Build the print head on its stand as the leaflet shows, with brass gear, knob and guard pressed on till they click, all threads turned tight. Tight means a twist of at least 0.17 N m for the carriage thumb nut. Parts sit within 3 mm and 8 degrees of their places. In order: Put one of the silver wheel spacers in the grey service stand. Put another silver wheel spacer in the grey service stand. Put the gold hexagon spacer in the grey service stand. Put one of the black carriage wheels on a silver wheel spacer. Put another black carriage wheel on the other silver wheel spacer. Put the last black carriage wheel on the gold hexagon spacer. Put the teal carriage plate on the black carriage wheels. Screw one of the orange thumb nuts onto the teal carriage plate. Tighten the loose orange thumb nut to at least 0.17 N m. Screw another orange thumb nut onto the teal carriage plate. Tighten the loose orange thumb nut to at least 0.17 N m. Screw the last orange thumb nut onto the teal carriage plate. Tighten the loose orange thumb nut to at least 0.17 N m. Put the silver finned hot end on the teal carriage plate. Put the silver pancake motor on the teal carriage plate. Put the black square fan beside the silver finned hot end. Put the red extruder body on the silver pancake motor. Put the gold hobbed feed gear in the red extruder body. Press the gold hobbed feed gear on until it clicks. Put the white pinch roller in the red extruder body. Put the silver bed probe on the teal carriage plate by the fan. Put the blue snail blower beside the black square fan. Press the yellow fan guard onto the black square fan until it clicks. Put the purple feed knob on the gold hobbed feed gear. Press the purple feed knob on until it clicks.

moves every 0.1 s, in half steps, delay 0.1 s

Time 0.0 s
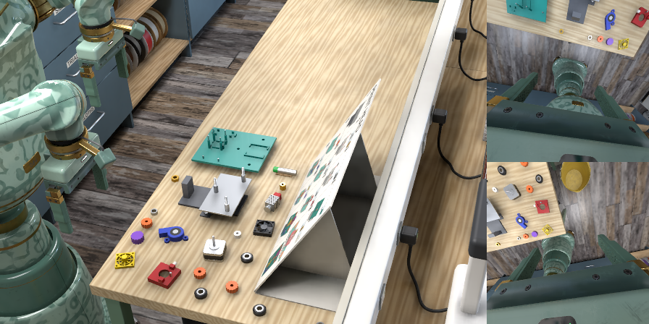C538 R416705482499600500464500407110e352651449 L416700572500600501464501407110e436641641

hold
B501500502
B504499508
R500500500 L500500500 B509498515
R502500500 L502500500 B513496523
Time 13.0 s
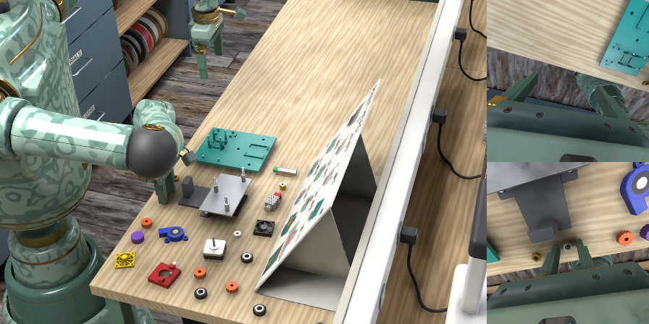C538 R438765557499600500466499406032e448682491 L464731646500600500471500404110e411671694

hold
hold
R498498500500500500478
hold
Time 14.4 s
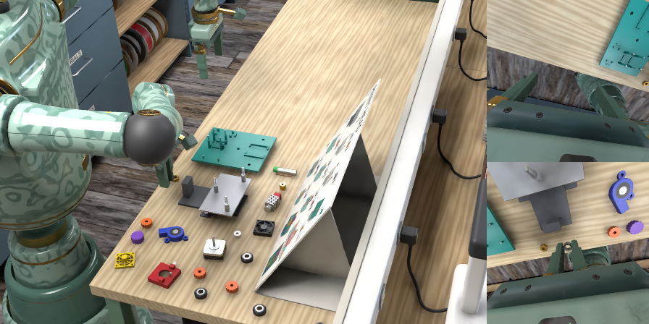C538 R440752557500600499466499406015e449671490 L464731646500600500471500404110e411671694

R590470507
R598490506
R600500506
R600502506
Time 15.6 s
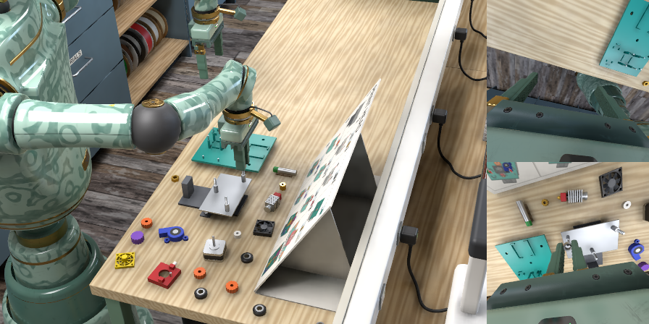C538 R483747560500600499466499406015e450674499 L464731646500600500471500404110e411672694

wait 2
R498500500
R498502500
R498506500
R498510500
R498510500
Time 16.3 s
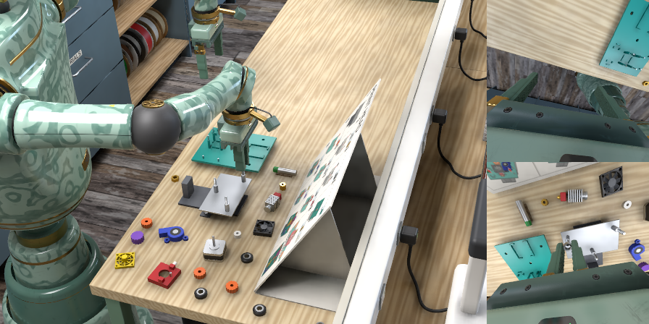C538 R483748560500600499466499406015e450675499 L464731646500600500471500404110e411672694

R500510500
R500510500
R498512500
R498510500
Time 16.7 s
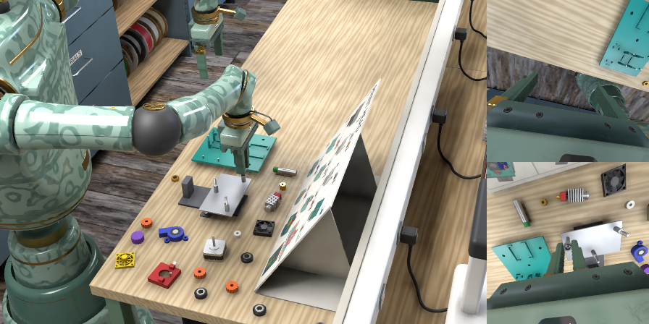C538 R483750560500600499466499406015e450676500 L464731646500600500471500404110e411672694

R500510500
R500510500
R498510500
R498510500
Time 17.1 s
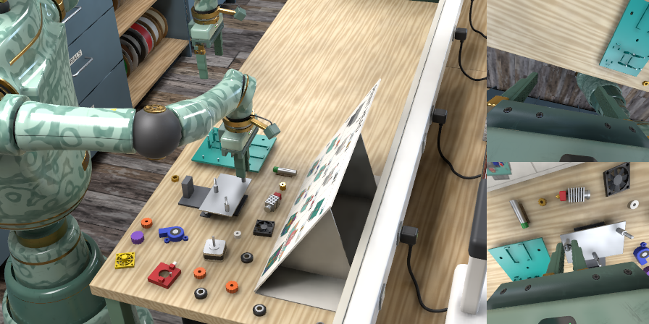C538 R483753560500600499466499406015e450678500 L464731646500600500471500404110e411672694

R498510500
R500510500
R500510500
R500510500
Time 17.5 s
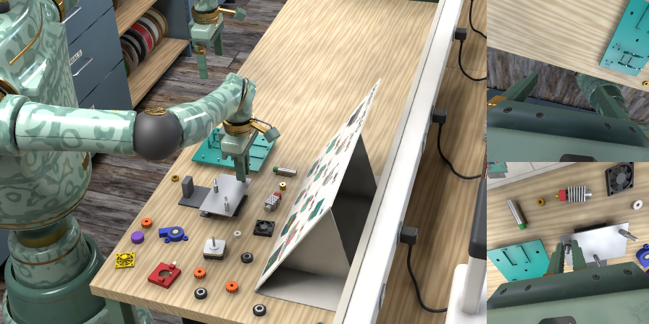C538 R483755560500600499466499406015e449680500 L464731646500600500471500404110e411672694

R498510498
R498510498
R498510500
R500506500
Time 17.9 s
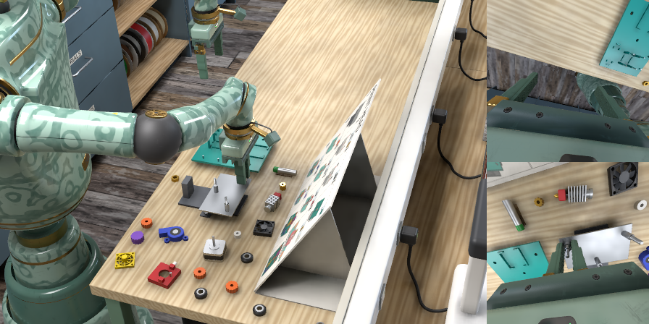C538 R483758560500600499466499406015e449681501 L464731646500600500471500404110e411672694

R500498500
hold
hold
R498500500
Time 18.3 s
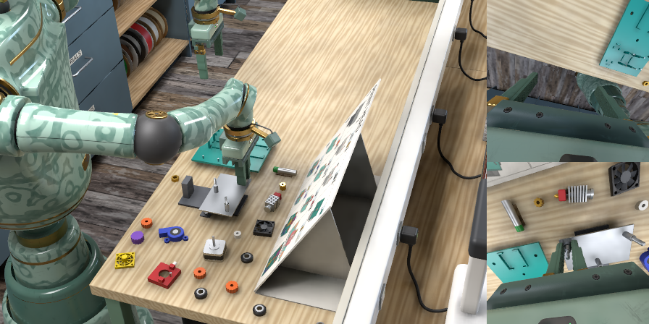C538 R483758560500600499466499406015e449681501 L464731646500600500471500404110e411672694

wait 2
R500498500500500500510
R500498500500500500507
hold
R498500500
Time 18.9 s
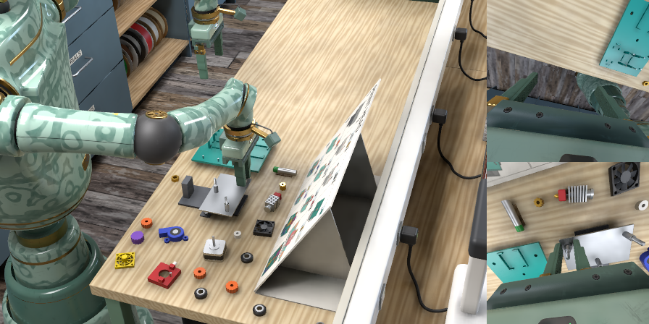C538 R483758560500600499466499406022e449681501 L464731646500600500471500404110e411672694

hold
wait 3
R500468500
R498436496
R499418476502496498500
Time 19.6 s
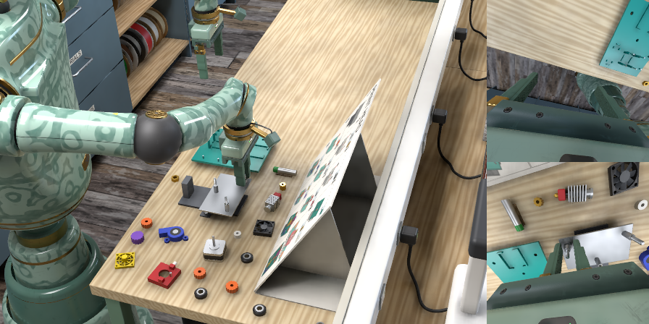C538 R483754560500600499466499406022e450677499 L464731646500600500471500404110e411672694

R500422454502492496500
R501450426503486494500
R502484402503482494503
R501506391503480492500
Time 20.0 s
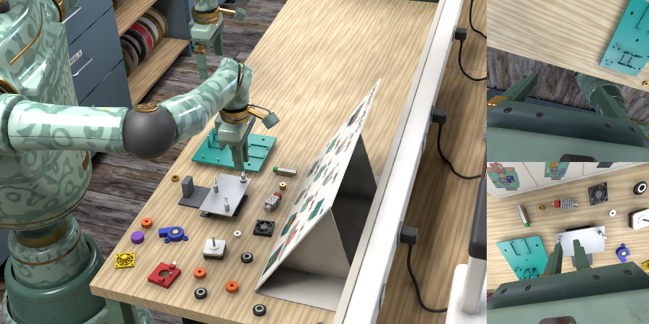C538 R483741548503600501474502404022e447671483 L464731646500600500471500404110e411672694

R501516391501478492500
R501518393501476490500
R501518393501474490500
R503518394501474488500
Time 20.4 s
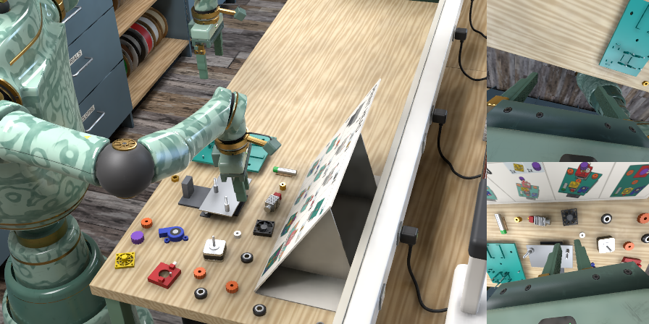C538 R483744525509599504491505401025e437675462 L464731646500600500471500404110e411672694

R503518392501472488503
R501518393499472488500
R501518393500474486500
R501518393500474486500
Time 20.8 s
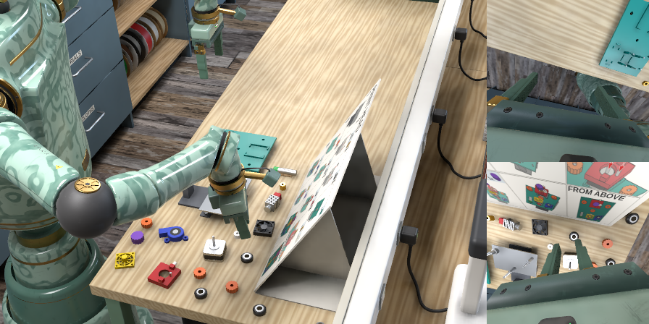C538 R484748502517598508512506401028e422679447 L464731646500600500471500404110e411672694

R503518394497474488500
R505518394497476488500
R511516395497478488503
R532514403497480488500
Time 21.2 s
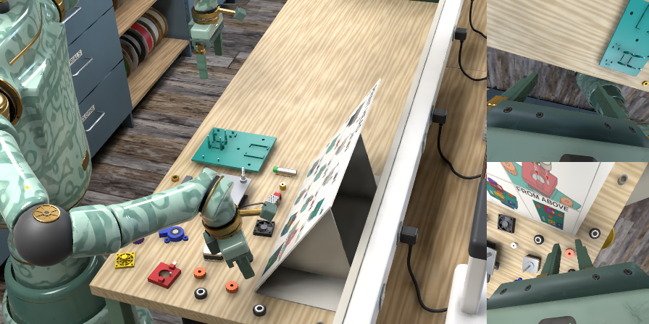C538 R485752482523597511528504404028e412680439 L464731646500600500471500404110e411672694

R554512416497482490500
R580508439499486494500e543510527
R597502461498490496500e569510547
R603498478
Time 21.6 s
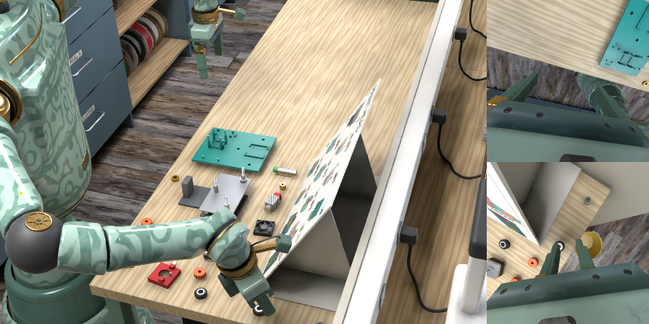C538 R498754463528595514541501409031e417683443 L464731646500600500471500404110e411671694

R596500485
R573512493498500498500
R545522497
R520516500
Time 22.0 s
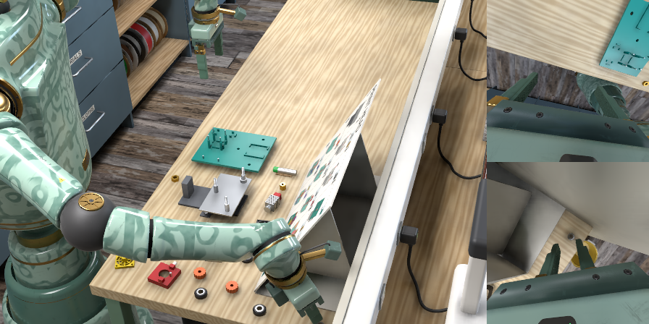C538 R516756460529595514543500410031e431687457 L465731646500600500471500404110e411672694

R508506503
R502500502
hold
hold
